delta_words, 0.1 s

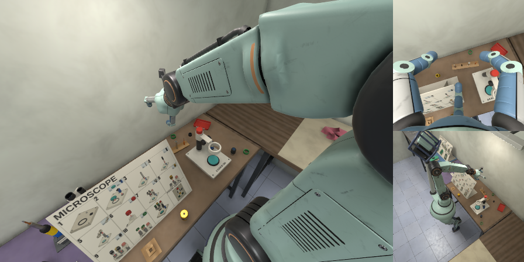R -123 354 464, -38 71 59, 91 41 8, 90, tips 0 -53 146, 46 27 147, -46 27 146. Base. Camera 1543, 0 72 70, 100 0 0

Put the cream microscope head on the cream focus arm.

R left 48 near 27 tipaway 1 ccw 7 tipleft 1 open 1t500500500i500500500m500500500 B500500500
